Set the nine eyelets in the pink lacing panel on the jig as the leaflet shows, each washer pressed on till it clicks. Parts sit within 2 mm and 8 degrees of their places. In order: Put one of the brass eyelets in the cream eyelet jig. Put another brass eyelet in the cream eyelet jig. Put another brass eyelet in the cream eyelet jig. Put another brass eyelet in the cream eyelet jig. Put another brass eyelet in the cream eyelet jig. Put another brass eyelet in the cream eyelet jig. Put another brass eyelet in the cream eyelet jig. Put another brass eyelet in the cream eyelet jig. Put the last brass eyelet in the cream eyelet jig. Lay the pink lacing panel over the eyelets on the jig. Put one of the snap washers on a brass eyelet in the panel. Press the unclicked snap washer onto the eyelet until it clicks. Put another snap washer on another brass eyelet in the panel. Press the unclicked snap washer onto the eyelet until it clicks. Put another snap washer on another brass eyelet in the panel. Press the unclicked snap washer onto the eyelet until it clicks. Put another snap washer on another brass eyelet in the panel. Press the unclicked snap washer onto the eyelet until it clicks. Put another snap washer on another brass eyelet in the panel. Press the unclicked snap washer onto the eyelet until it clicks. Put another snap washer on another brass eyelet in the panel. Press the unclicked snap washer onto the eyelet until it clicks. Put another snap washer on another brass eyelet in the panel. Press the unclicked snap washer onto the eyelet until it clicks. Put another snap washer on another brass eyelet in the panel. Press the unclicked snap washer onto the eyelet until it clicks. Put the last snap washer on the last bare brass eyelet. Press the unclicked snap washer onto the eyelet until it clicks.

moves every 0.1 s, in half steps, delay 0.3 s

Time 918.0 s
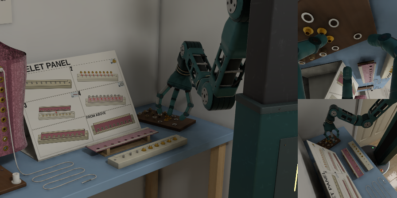C519 R522656670473593474499473404076t500454653i540523652m460523652e554621608

hold
R497498503503498497500t500506495i495497495m505497495
R495498507507496494500t500510490i490494488m510494488
R492498510508496492500t500512486i489494485m511494485
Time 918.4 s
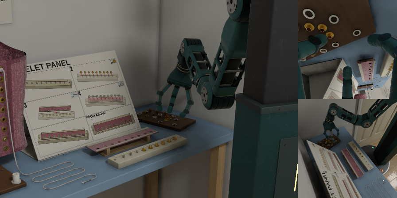C519 R522655670473593474499473404076t500454653i540523652m460523652e554620608

R492500512508496492500t500511489i490494489m510494489
R492500512508496492500t500509494i491495495m509495495
R492500512508496492500t500506497i491495498m509495498
R492502512510496491500t500503499i490494499m510494499
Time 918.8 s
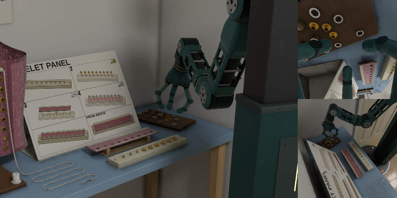C519 R521655672478595479501478402048t500467639i528516638m472516638e552620609

R494504512510494491500t500502499i490494500m510494500
R494508508510494490500t500505500i496498500m504498500
R495508507510496491500t500509500i496497500m504497500
R495510505510496491500t500506500i499499499m501499499
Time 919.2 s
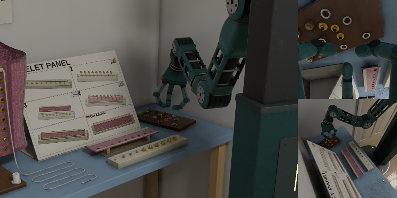C519 R520655675485598484503485401028t500473636i517510637m483510637e550620608

R497512505510496491500t500500499i495497498m505497498
R497514503510496491500t500501500i498499500m501499500
R498514502508496492500t500505500
R498514500508494492500t500505500
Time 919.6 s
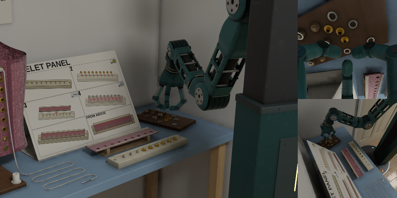C519 R519657676491599491506492401017t500480636i513508636m487508636e549621606

R498514500508496492500t500502500
R498512500508496492500t500501499i497498498m503498498
R498510500505498495500t500502500i501500500m500500501
R500508500503498497500t500502499i498499499m502499499
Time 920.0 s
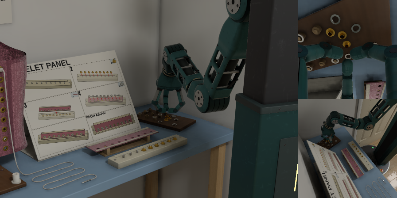C519 R519660677497600497509497400013t500484636i512507636m488507636e548622604

R500506500t500501501i502501501m499501501
R500504500
R500504500
hold
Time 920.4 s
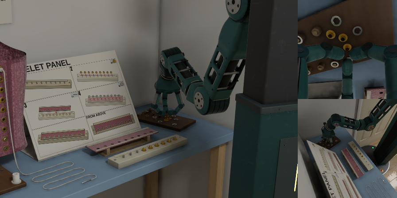C519 R519662677500600500510500401010t500485636i511506636m489506636e548622602

hold
hold
R502510498
R502520498
R502522498
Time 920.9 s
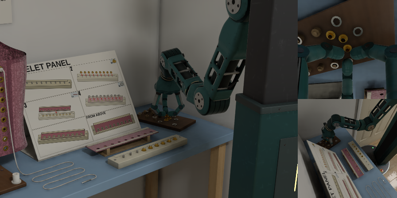C519 R519663677500600500510500401012t500485637i512507636m488507636e548622602

R500516500
R500510500
hold
hold
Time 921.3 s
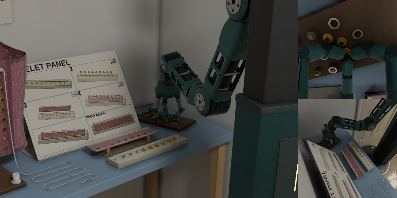C519 R519666677500600500510500401012t500485637i513507636m488507636e549623601

Rt500503500i498499500m502499500
Rt500505500i496498500m504498500
Rt500505500
Rt500505500i496498500m504497500
Rt500505500i496498500m504497500
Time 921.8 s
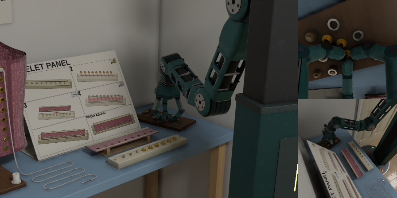C519 R519667677500600500510500401008t500488637i511506636m489506636e549623601

Rt500501498i498499498m502499498
Rt500503496i495497495m505497495
hold
R500498500t500504497i494497495m506497495
